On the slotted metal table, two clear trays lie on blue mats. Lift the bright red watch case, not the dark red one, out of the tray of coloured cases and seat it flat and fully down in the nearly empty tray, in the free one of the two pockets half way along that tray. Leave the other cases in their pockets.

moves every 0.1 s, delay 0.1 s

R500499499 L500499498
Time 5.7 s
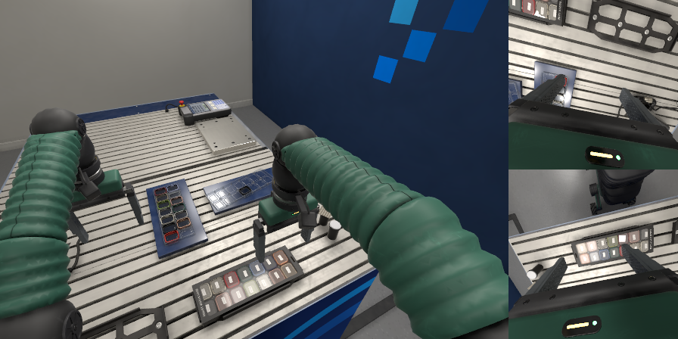C537 R516620333500600500410500456110e540548258 L415618343500600500410500456110e434583275 E474537

R500496499 L500497498e500499501
R500491499e500492501 L500491498e500493500
R500484498e500485501 L501484498e500486501
R500477498e499481501 L501477498e498489505
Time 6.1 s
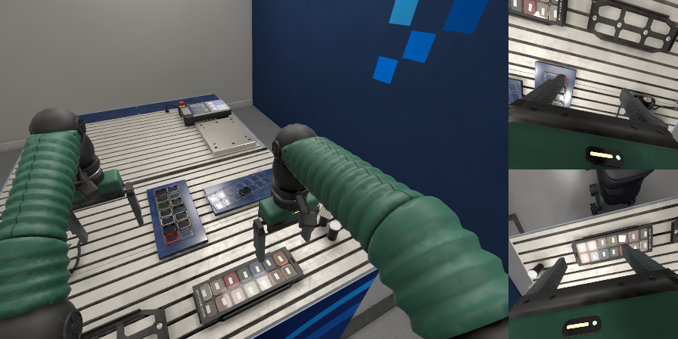C537 R516620333500600500410500456110e540549258 L415618343500600500410500456110e434583275 E474537

R500472499e499479501 L500472499e497494509
R500473499e500478501 L499474499e498489506
R500475499e500478501 L500476499e500481502
R500476499e500478502 L500476498e500478500
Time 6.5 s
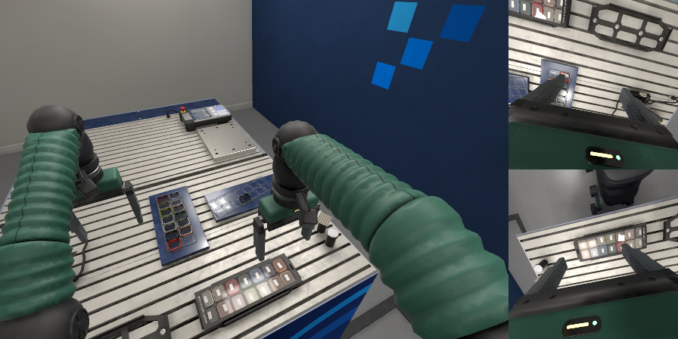C537 R516619333500600500410500456110e540549258 L415617343500600500410500456110e434588277 E474537

R500477499e499478502 L500476498e500478500
R500477498e499478501 L500477498e500478500
R500476498e499478501 L500477498e500478500
R500478499e500478501 L500478498e500476499
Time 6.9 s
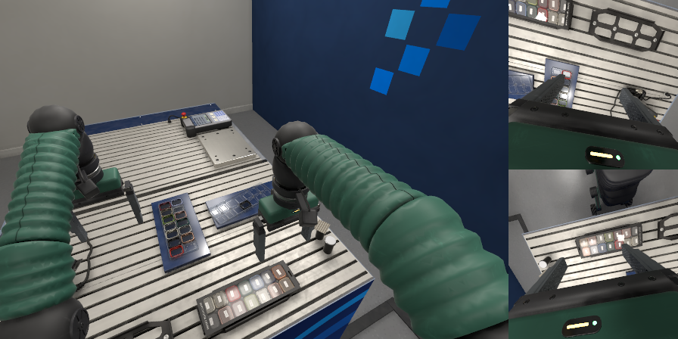C537 R516619333500600500410500456110e540548258 L415617343500600500410500456110e433586277 E474537

R500483499e500478502 L500482498e502465492
R500489499e499486502 L501490499e502474492
Le501492498
hold
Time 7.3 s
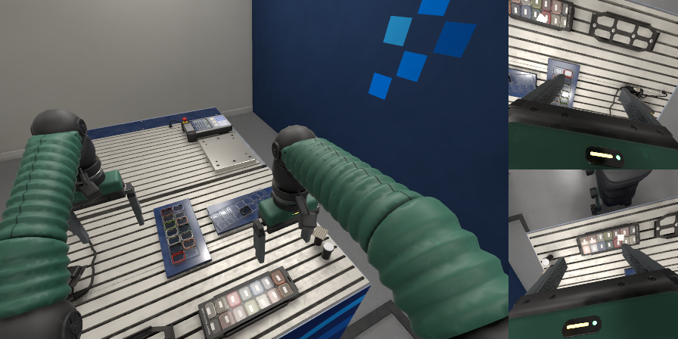C537 R516621333500600500410500456110e540548259 L415618344500600500410500456110e434583275 E474537

hold
L500498498
hold
B498499504
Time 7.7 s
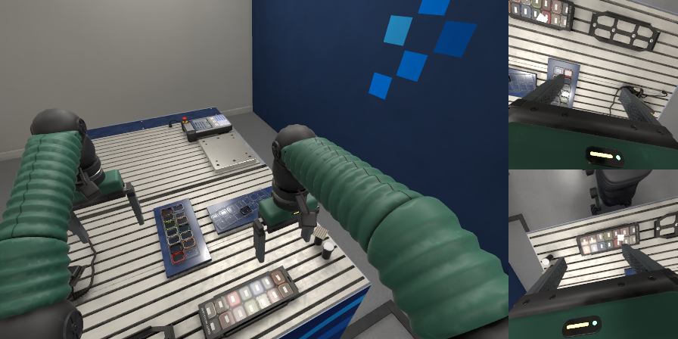C537 R516621333500600500410500456110e540548258 L415618344500600500410500456110e434583275 E474537

B490495515
B480490530
B471484544
B464480556
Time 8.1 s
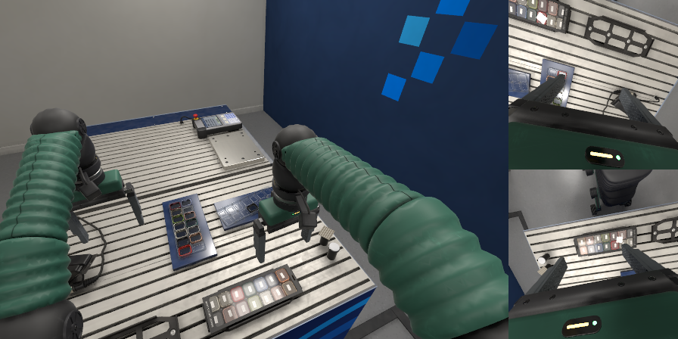C538 R517621332500600499410500456110e541548258 L415619343500600499410500456110e435583276 E474537

L505497496 B459477564
B457476567
R502500501 B457476567
B460478562
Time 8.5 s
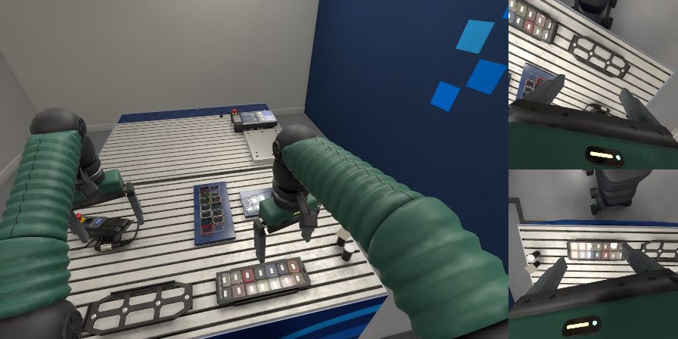C537 R516620333500600500410500456110e541548259 L415618344500600500410500456110e435583276 E474537

B466482553
B474487541
B483491526
B493496512
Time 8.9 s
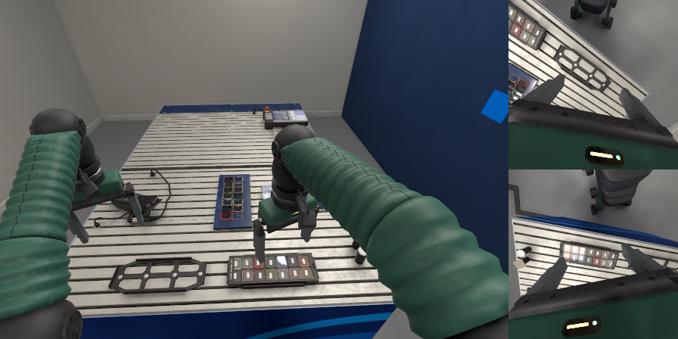C537 R516620333500600500410500456110e539548260 L414618344500600500410500456110e433583277 E474537

B498498506
B499495511
B498491520
B496487529
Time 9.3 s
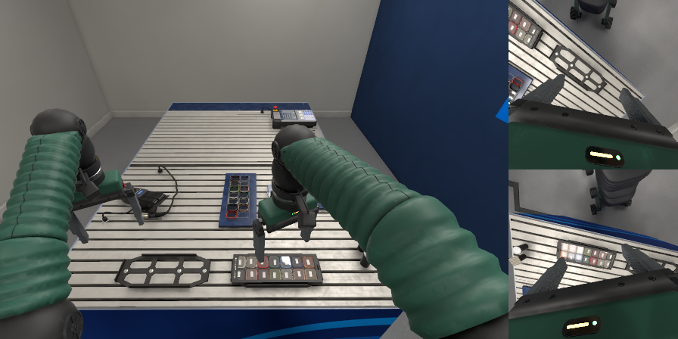C537 R516621333500600500410500456110e541548258 L415619343500600500410500456110e435583275 E474537

B494483537
B493480544
B493477552
B492474559
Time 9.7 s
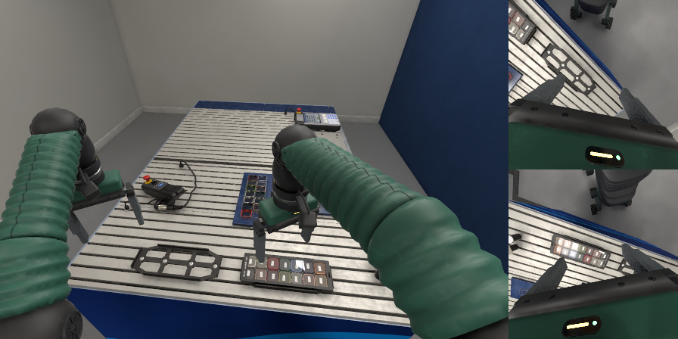C537 R516621333500600500410500456110e540548258 L415618344500600500410500456110e434583277 E474537

B491472564
B491470568
B491468573
B490466576
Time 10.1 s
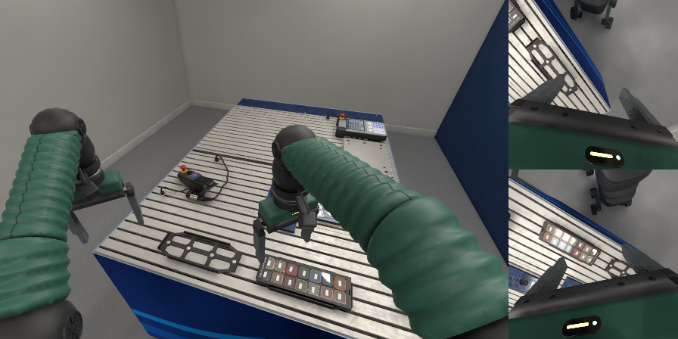C537 R516621333500600500410500456110e541548259 L415618344500600500410500456110e435583276 E474537

B489465578
B489465579
B490465579
B490465579
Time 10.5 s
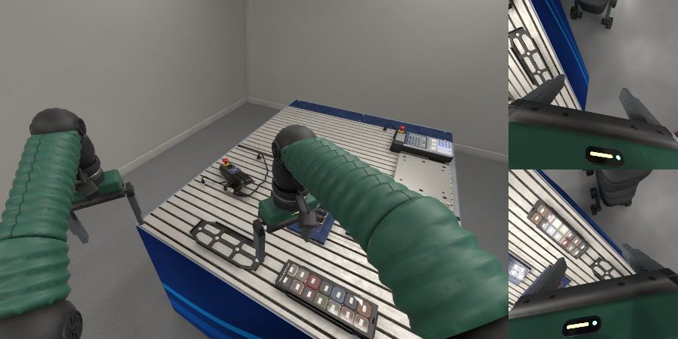C537 R516621333500600500410500456110e539548257 L415618344500600500410500456110e434583278 E474537

B490465577
B490467574
B491469571
B491471566
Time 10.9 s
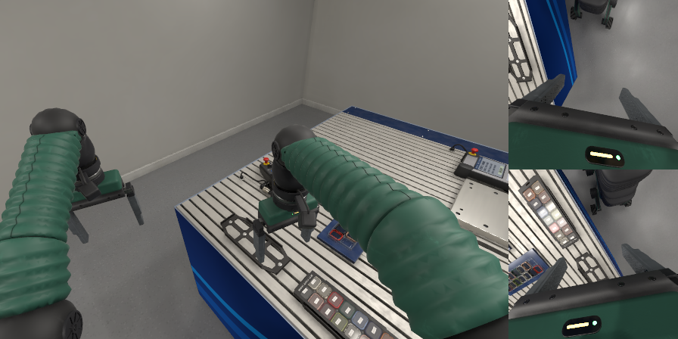C537 R516621333500600500410500456110e539548257 L415618344500600500410500456110e434583277 E474537

B491473561
B492476555
B494478548
B494482541
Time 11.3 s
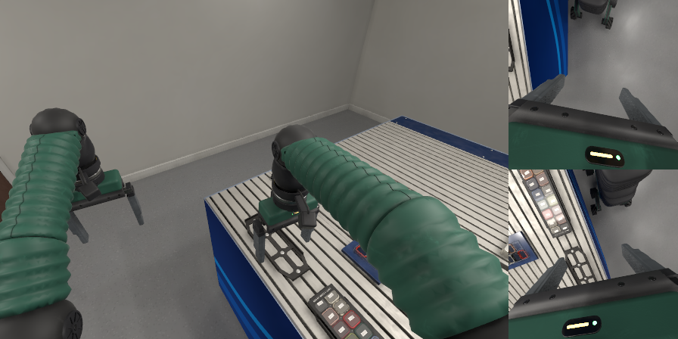C537 R516621333500600500410500456110e539548258 L415618344500600500410500456110e433583277 E474537

B495486533
B496489525
B498492516
B499497507
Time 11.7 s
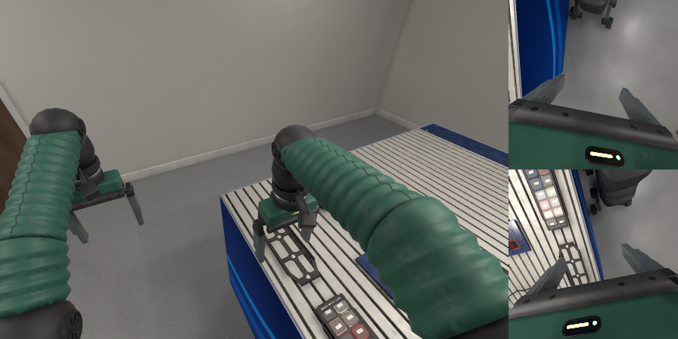C537 R516621333500600500410500456110e539548258 L414618343500600500410500456110e433583276 E474537

hold
hold
hold
hold
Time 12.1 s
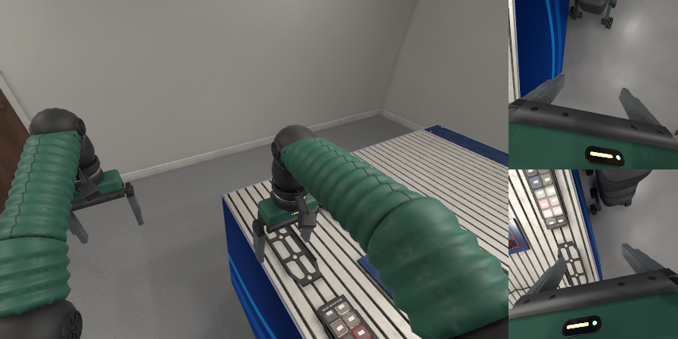C537 R516621333500600500410500456110e540548258 L414618343500600500410500456110e434583275 E474537

hold
E496501
E477505
E447512
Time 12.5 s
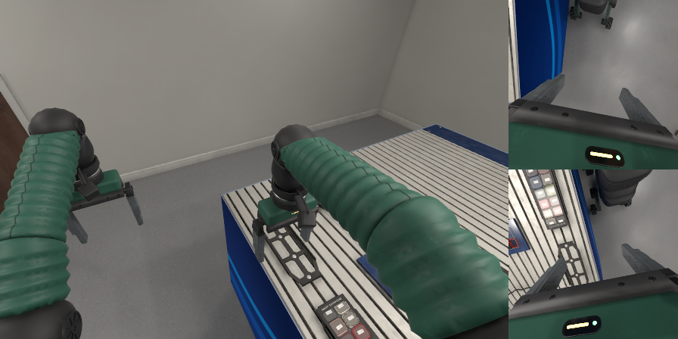C537 R515621333500600500411500455110e540548259 L413618343500600500411500455110e434583275 E473537

E413520
E387526
E374529
E378528
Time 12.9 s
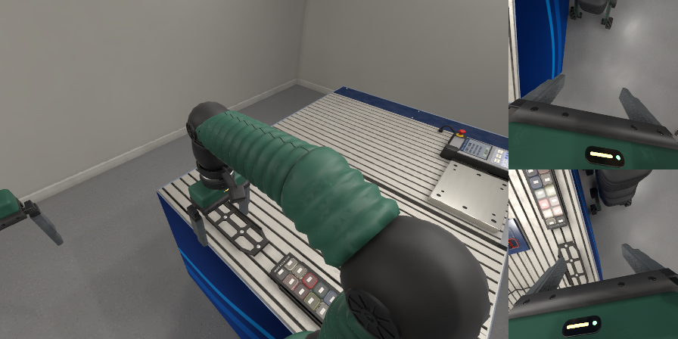C542 R482619333500600500429500430110e529547270 L383617311500600500429500430110e423581253 E455541

E398523
E432516
hold
hold
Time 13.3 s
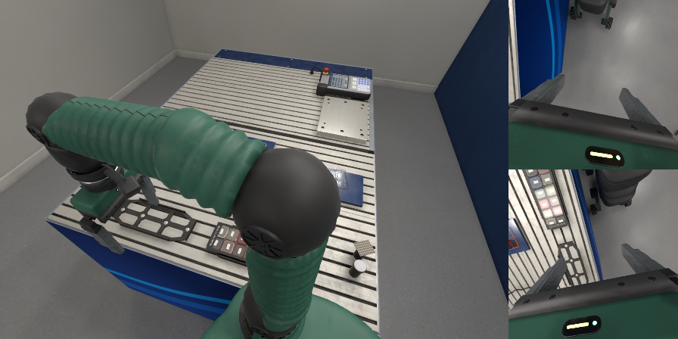C548 R435617314500600500471500404110e506544280 L358614247500600500471500404110e421579215 E427548

hold
hold
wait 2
R502500501500500500488
R506505513
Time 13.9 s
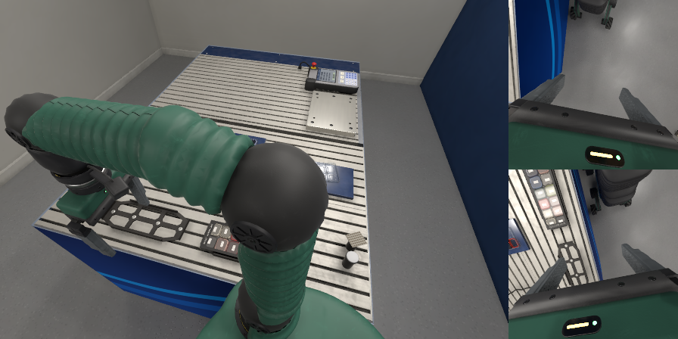C548 R432617312500600500473500404110e504544281 L357614243500600500473500404110e421579213 E426548

R511512526500500500481
R516517536
R518519542500499500487
R519520544
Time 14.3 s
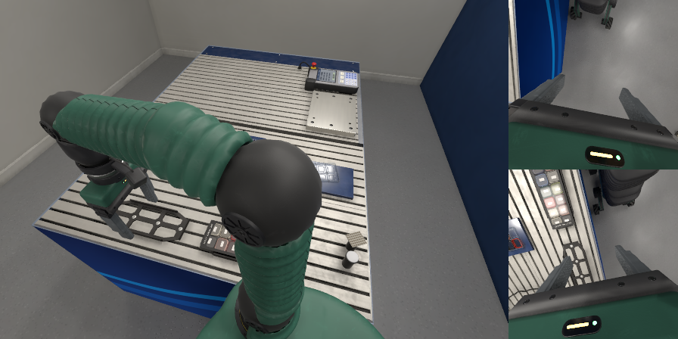C548 R435621320500600499474500404085e503544282 L357614244500600500473500404110e421579213 E426548

R518521544501500501488
R518520544
R519520545502500500487
R519520545
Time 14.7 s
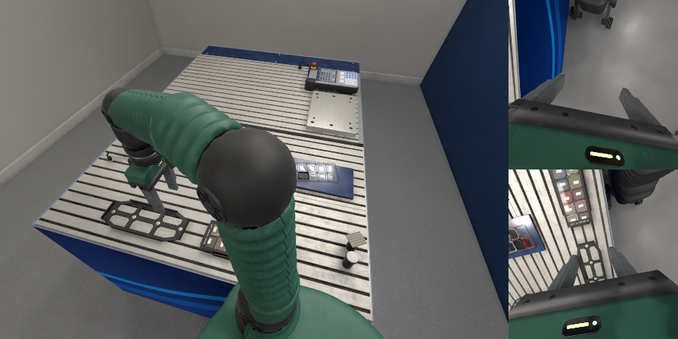C548 R444631341500600499474499403060e498545287 L357614243500600500473500404110e421579213 E426548

R518521544501499500488
R518521544
R518521544501500501487
R518522543
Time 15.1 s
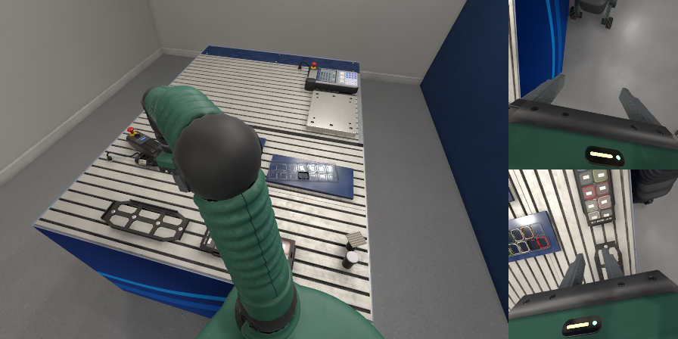C548 R452641361500600499475499403035e489548297 L357614243500600500473500404110e421579213 E426548

R517523543502500501492
R517524543
R517525542
R516527540501499500500
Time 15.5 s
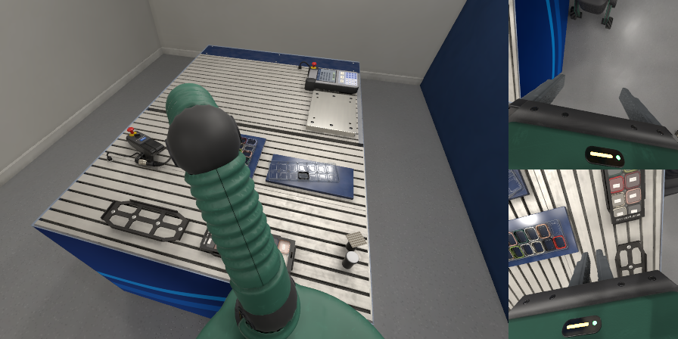C548 R458650378499600499475499403014e483555311 L357614243500600500473500404110e421579212 E426548

R515529539
R515531537
R513533532
R509532523
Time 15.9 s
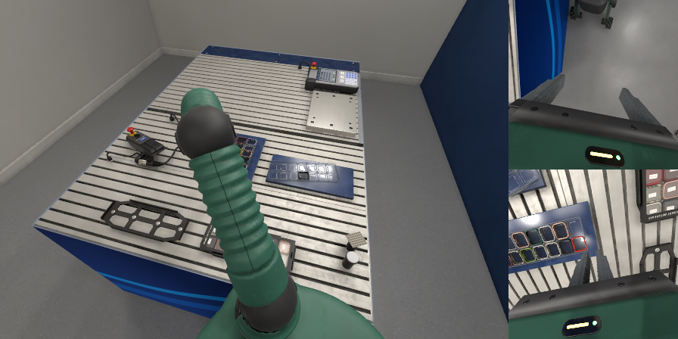C549 R466665397500600499476499403014e480566327 L357614243500600500473500404110e421579212 E426548

R505528513
R502516505
hold
hold
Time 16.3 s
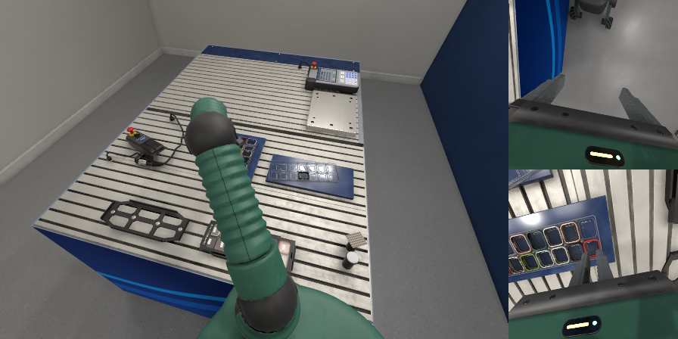C549 R469677404500600499476499403014e480574334 L357614243500600500473500404110e421579212 E426548

hold
R500498499
hold
R500497499
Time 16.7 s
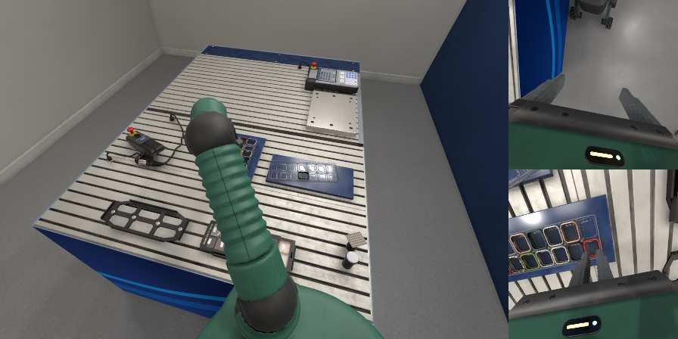C549 R468677404499600500476500403014e480574334 L357614243500600500473500404110e421579212 E426548

hold
hold
hold
R501504499500501500486
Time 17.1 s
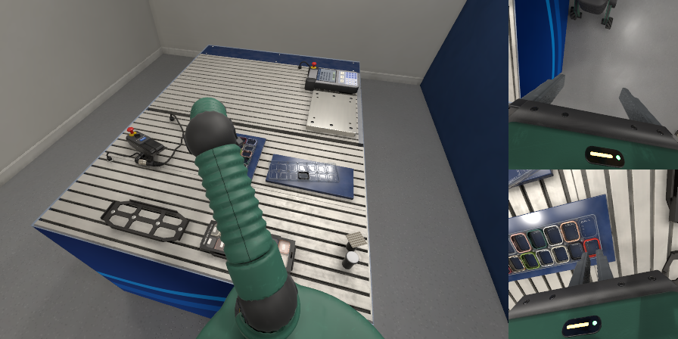C549 R468677404499600500476500403014e480574334 L357614243500600500473500404110e421579212 E426548

R502511499
R502516499
R501517499
R501515499
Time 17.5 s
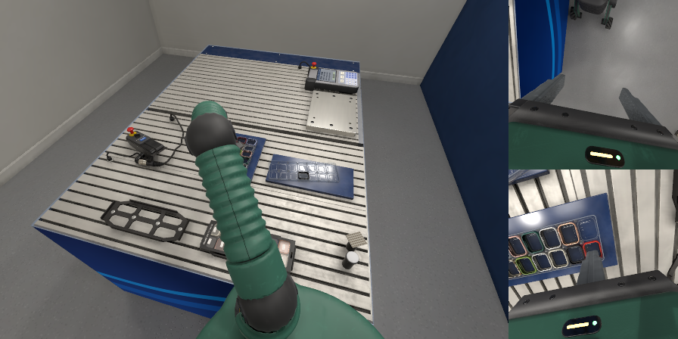C549 R469683404499600500475500403000e480576336 L357614243500600500473500404110e421579212 E426548

R501513499501501501500
R500510499
R501508499
R501505499
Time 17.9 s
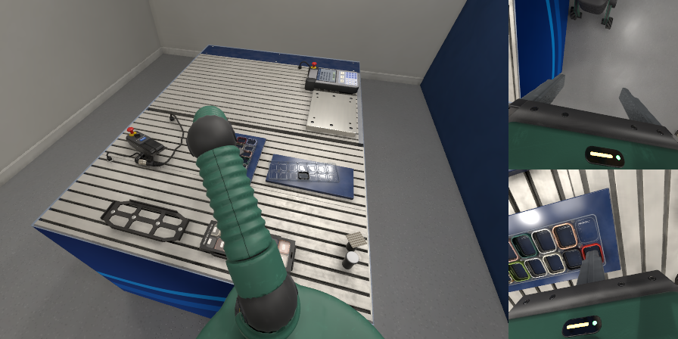C549 R469689404499600500474500403000e479578338 L357614243500600500473500404110e421579212 E426548

R501503499
hold
R501498498500500500515
hold
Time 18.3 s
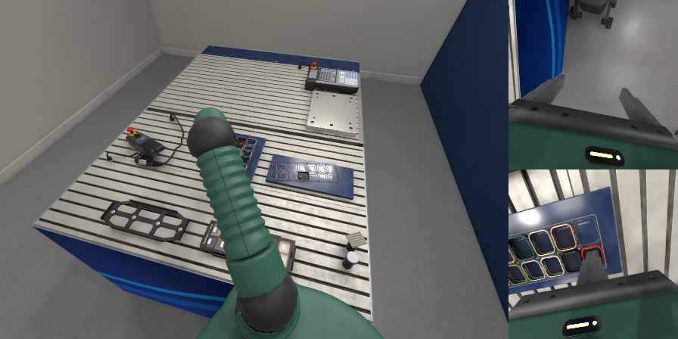C549 R469691404499600500474500403000e479579338 L357614243500600500473500404110e421579212 E426548

R501498499
hold
hold
R500496499
R500493499
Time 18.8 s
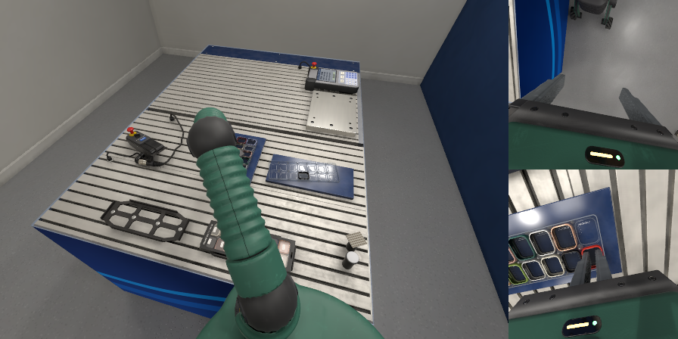C549 R469691404499600500474500403012e479579339 L357614243500600500473500404110e421579212 E426548

R501487499
R501483499
R501480498
R501478498
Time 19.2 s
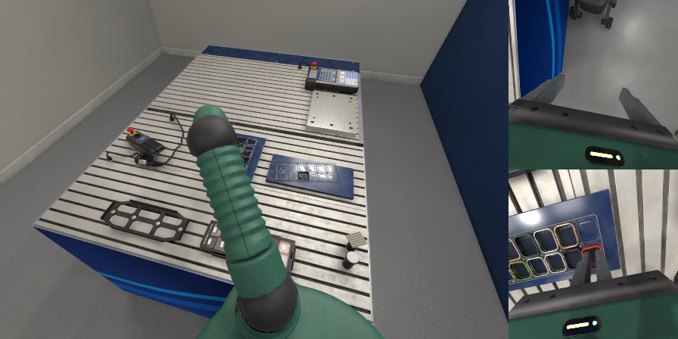C549 R469686404499600500474500403012e480577337 L357614243500600500473500404110e421579212 E426548

R501480499
R500484499
R500490499
hold
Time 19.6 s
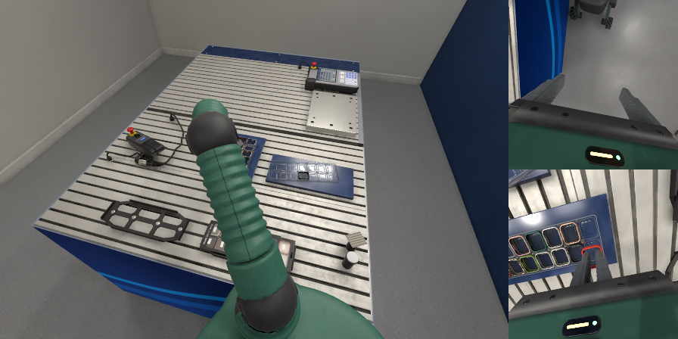C549 R469679404499600501474500403012e480574335 L357614243500600500473500404110e421579212 E426548

hold
hold
R515496502500507500500
R530494505500514500500
